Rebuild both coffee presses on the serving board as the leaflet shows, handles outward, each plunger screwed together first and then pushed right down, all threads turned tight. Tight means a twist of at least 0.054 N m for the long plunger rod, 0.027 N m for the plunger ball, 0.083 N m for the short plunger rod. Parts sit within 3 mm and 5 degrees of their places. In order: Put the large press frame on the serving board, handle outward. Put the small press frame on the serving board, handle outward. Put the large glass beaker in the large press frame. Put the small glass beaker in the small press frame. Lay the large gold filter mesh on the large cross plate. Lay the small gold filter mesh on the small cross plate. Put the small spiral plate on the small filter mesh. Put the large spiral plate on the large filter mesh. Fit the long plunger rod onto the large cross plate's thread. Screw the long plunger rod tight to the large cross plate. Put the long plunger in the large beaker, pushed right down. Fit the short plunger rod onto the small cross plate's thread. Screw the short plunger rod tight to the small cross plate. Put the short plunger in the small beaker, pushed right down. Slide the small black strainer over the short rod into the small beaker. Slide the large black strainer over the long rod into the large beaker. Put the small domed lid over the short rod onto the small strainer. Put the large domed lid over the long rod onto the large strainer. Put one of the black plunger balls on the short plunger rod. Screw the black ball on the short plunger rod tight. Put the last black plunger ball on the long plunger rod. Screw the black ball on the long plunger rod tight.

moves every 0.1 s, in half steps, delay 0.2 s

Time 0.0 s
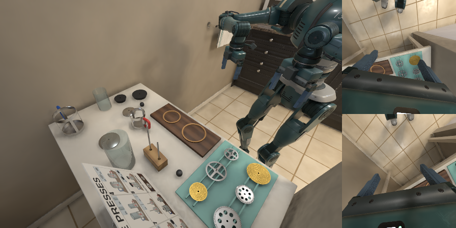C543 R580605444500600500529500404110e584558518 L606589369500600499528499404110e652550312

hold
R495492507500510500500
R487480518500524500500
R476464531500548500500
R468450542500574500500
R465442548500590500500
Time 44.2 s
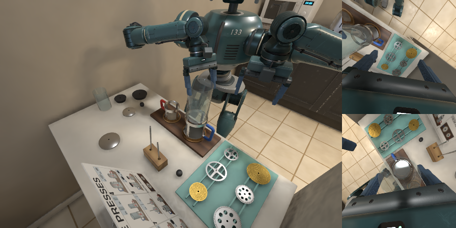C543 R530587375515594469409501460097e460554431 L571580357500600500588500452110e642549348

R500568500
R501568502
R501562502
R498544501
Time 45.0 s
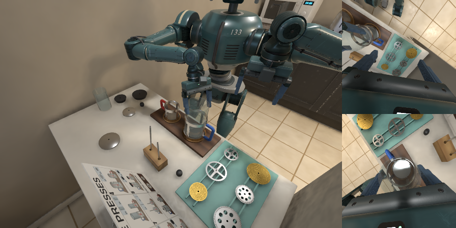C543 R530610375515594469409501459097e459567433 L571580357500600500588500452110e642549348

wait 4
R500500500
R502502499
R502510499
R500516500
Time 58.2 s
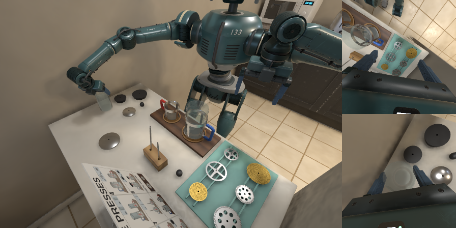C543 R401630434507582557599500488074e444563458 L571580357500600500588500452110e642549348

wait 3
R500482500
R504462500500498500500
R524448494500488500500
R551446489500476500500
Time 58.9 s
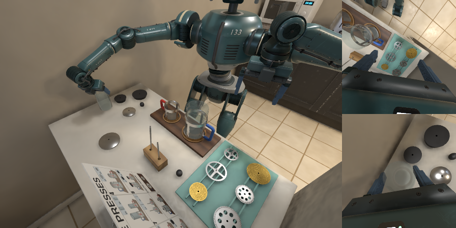C543 R401627434507582557599500489074e444562458 L571580357500600500588500452110e642549348

R576448482500462500500
R594452477502452499500e497450540
R607456475501446497500
R610460473501440497500
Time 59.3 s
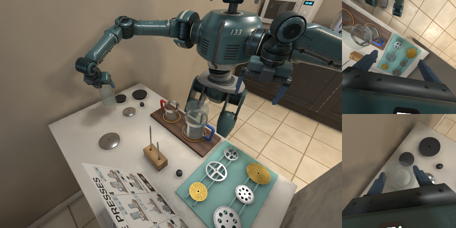C543 R414617432494582557599500510074e442553468 L571580357500600500588500452110e642549348

R612464472501436497500
R613466469502434499500
R614468467500432500500e515454474
R617470465499430498500e522446461
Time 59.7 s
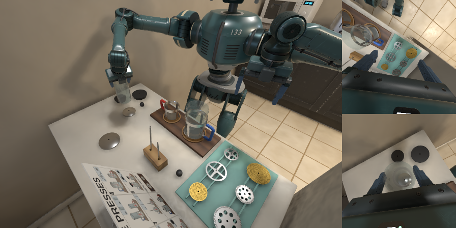C543 R437608426470582549585499552074e442545472 L571580357500600500588500452110e642549348

R620472466501428497500e527448452
R618474467501430497500e536444445
R619476464501432497500e543448436
R622478465502434499500e547460430
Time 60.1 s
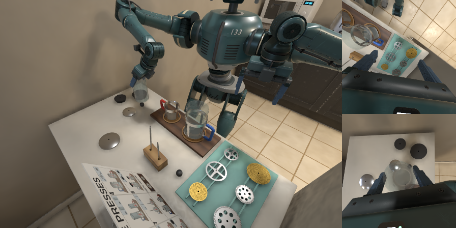C543 R461602420450582528548499588074e446536464 L571580357500600500588500452110e642549348

R623482464502438499500e552470423
R624486466501442497500e558474422
R615496469501450497500
R600504474499460498500
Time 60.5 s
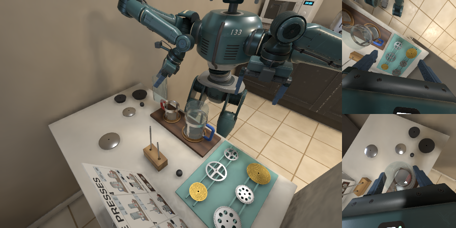C543 R486598413443582503504498600074e456526450 L571580357500600500588500452110e642550348

R565510481499474498500
R531512490500486500500
R510508497
hold
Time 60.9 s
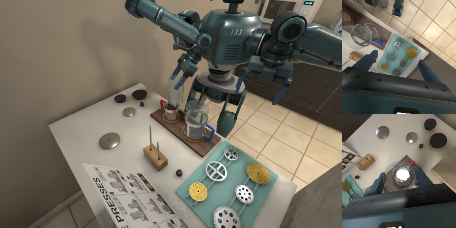C543 R503598408444582489478499598074e467524436 L572580357500600500588500452110e642549348

R502500499
hold
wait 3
R487502498
R477506494
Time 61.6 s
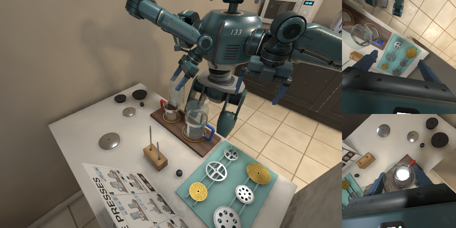C543 R503599408444582488477498597074e468525435 L571580357500600500588500452110e642549348

R469516494499500498500
R470524495
R480528497
R495528498
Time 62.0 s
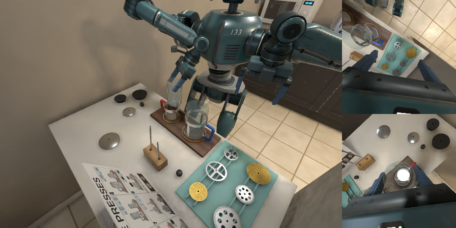C543 R499601407445582488477499597074e465526437 L571580357500600500588500452110e642549348

R500538500
R500552500
R500564500
R502564499e508534473
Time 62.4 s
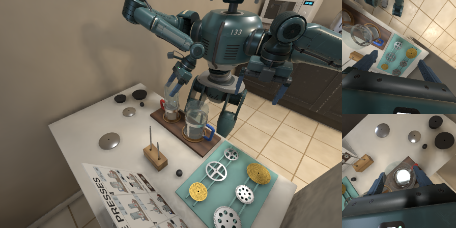C543 R497608406445583488477499597074e463530436 L571580357500600500588500452110e642549348

R503546501
R500524500
R500508500
hold
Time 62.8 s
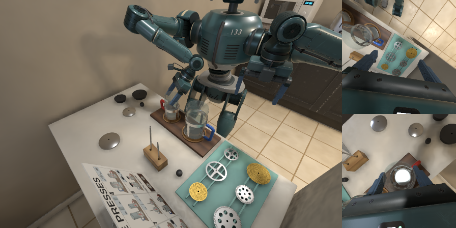C543 R497620406445582488477499597074e465537431 L571580357500600500588500452110e642549348

hold
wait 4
R500502500
R500504500
R500510500
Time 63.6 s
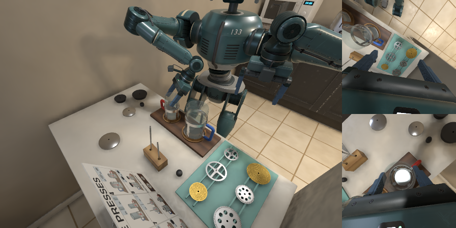C543 R497621406445583488477499597074e465538431 L571580357500600500588500452110e642549348

R501516502
R501518502
R500516500
R500510500
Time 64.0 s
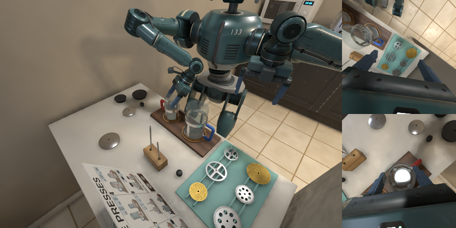C543 R497624407445583488477499597074e465540430 L571580357500600500588500452110e642549348

hold
hold
R498504501501500497516
hold
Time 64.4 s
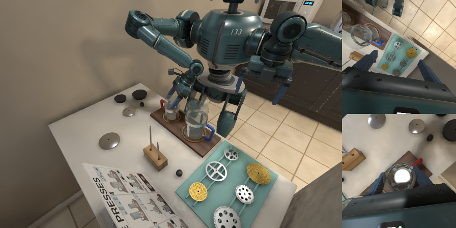C543 R497625406444582488477499597074e465541429 L572580357500600500588500452110e642549348

hold
R500500500500500500500
R500498500 L501502497500500500490
R500486500 L507512487
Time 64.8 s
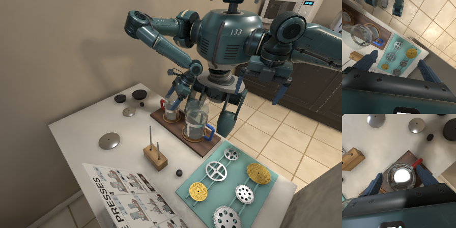C543 R497626407445583488477499597090e465541429 L571580357500600500588500452110e642549348

R500468500 L515528472500502500500
R502448499 L523554449500504500500
R497438499 L531576431500506500500
R476454497503500489500 L537590424500508500500
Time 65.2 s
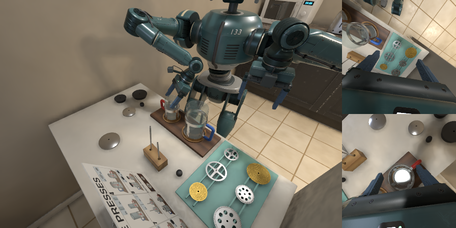C543 R497621407445583488477499597090e464539430 L573584352500600500587500452100e644551348

R449482498506500477500 L538598426498508501500
R421520497510502459500 L531604431498508501500
R402550495513500448500e417548637 L530608437500508500500
R397566494513500443500 L526612443500508500500
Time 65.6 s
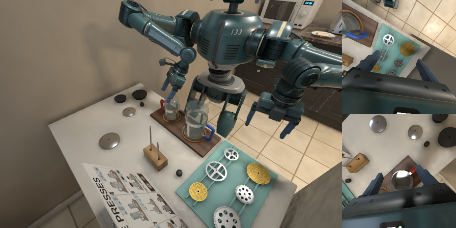C543 R490614406455589491477499597090e457535442 L581604337500600501585500447100e653559352

R404566494510500447500 L523614454498508501500
R427554498509500461500 L514610467498508501500e497518499
R452536499506498477500 L508598480e491518496
R477516499502498490500 L503562489498502501500
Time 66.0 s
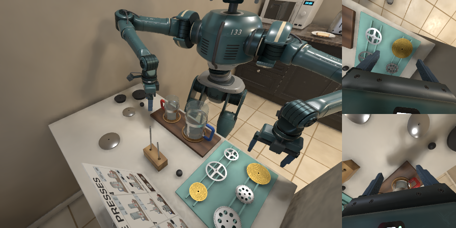C543 R470627405494600499478499598090e443546468 L586628325500600501582500442100e655565354

R493504499 L504530498
L500508500
hold
hold
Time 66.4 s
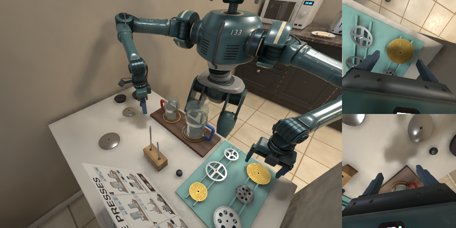C543 R466630405501600500477500597090e442550471 L587640324500600500580500441100e654568353

hold
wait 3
L502516499
L504532498
L505544497499500498500
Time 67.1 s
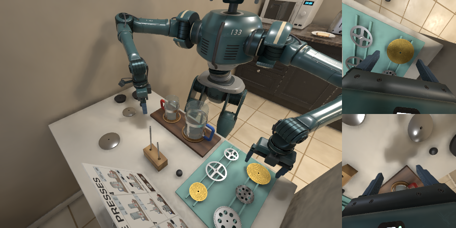C543 R466631405501600501477500597090e442550471 L587640324500600500580500441100e654568353

L504546498
L502534499
L500518500
hold
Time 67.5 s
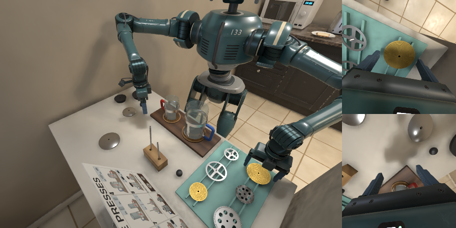C543 R466630405501600501477500597090e442550471 L588648323501600500580499441100e653571353

L500502500
hold
L500500500500500500485
hold
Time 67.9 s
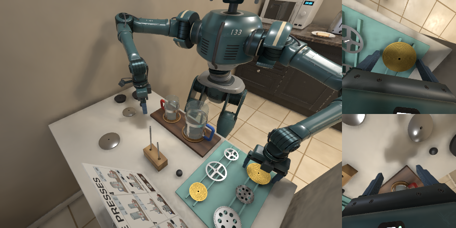C543 R466630405501600501477500597090e442550471 L588650323501600500580499441100e652572353

hold
hold
hold
hold
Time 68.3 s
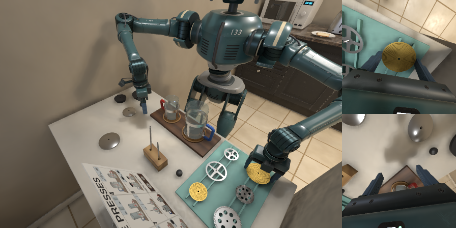C543 R466630405501600501477500597090e442550471 L588650323501600500581499441087e652572353

L500482500
L495464498500498500500
L466450491500488500500
L434446483500476500500
L403454475500468500500
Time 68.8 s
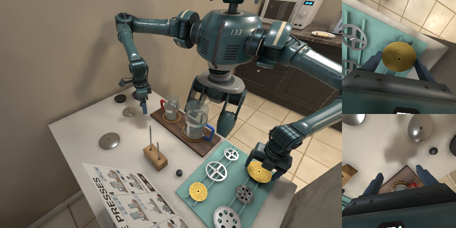C543 R466630405501600501477500597090e442550471 L587645323501600499581499442087e653570353

L387470471502462499500
L379484469502458499500
L380496471500458500500
L394512475498466501500
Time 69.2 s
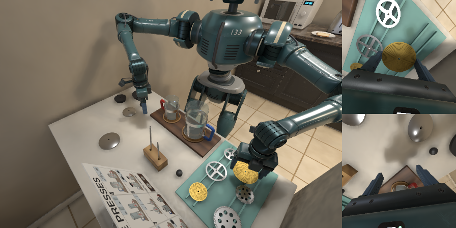C543 R466630405501600501477500597090e442550471 L566637318501600500593499464087e637571346

L414526478498474501500
L450528486498484501500
L481520494498492501500
L499510498
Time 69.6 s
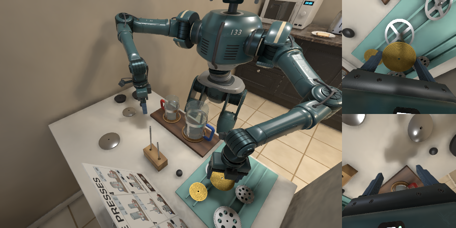C543 R466631405501600501477500597090e442550471 L545640313501600500599499487087e614574343

R500500500
hold
hold
hold
hold
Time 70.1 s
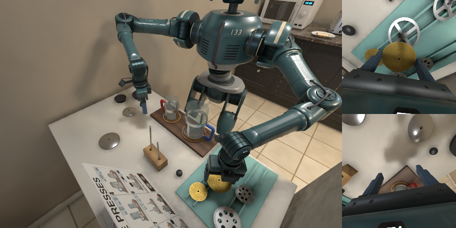C543 R466631405501600501477500597090e442550471 L544642312501600500599499489087e611575343

hold
L502502521e511494499
L507504546
L508512562
L508522562
L504526541
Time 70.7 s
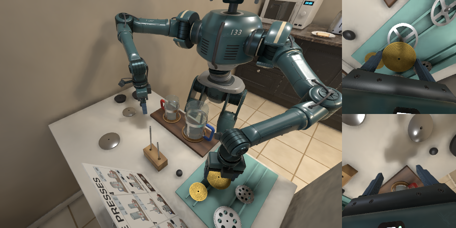C543 R466631405501600501477500597090e442550471 L545642317501600499599499488087e614575343

L504524516
L501522502
L500520500
L498512501
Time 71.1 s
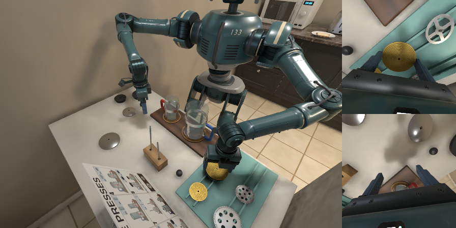C543 R466631405501600501477500597090e442550471 L546647325501600499599499489087e617577343

L500504500
hold
hold
L499502498500500500512
hold
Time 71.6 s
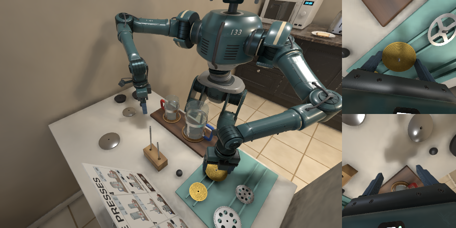C543 R466631405501600501477500597090e442550471 L546650326501600499599499488087e616578343

L500500500
hold
L500490500
L500474500
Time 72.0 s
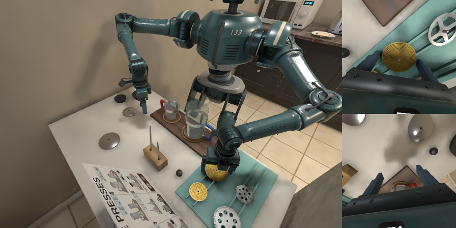C543 R466631405501600501477500597090e442550471 L546650325501600499599499488099e616578344

L490452490500508500500
L472436472500524500500
L447438451500540500478
L427456430500552500500
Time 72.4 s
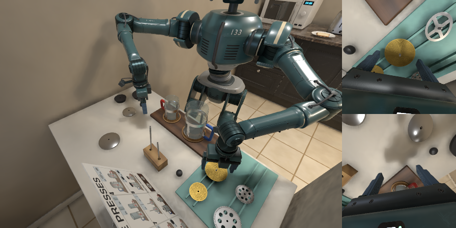C543 R466630405501600501477500597090e442550471 L544643324501600499599499484099e616576343

L420482427500554500500
L432512436499546498500
L452526453499532498500
L475526475498518501500
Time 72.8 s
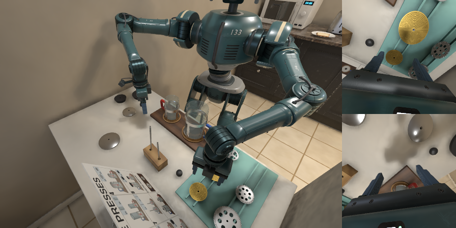C543 R466631405501600501477500597090e442550471 L529635311500600500587500450077e599572343

L491518491498508501500
hold
hold
hold
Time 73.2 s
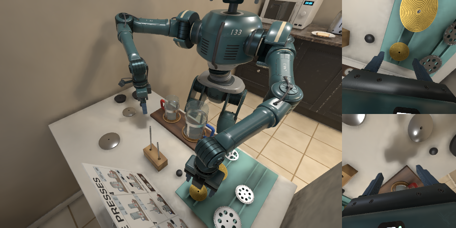C543 R466630405501600501477500597090e442550471 L525639306501600500580500440077e586574347

hold
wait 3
L502516499
L502532499
L503544501
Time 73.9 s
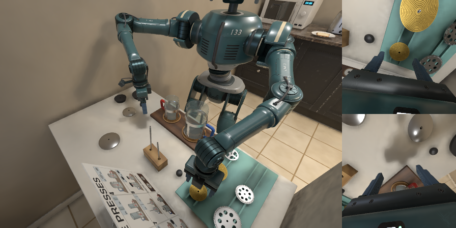C543 R466631405501600501477500597090e442550471 L525640306501600500580499440077e586574347

L500546500
L502536499
L500518500
L500506500
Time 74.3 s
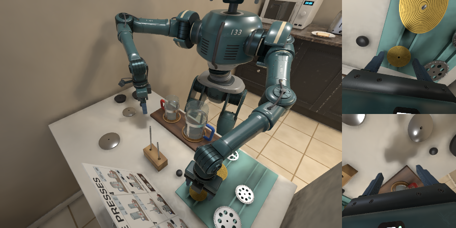C543 R466631405501600501477500597090e442550471 L525649306501600500580499440077e584578349

hold
hold
L500500500500500500485
hold
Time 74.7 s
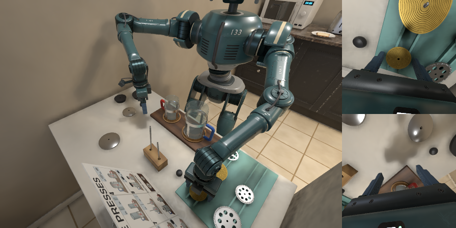C543 R466631405501600501477500597090e442550471 L525650306501600500580499440077e584579350

hold
hold
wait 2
L500480500
L502460504
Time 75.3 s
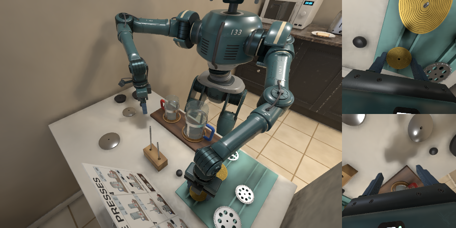C543 R466631405501600501477500597090e442550471 L525650306501600500580499440065e584579350

L519446519
L543446538
L566456556
L582468570
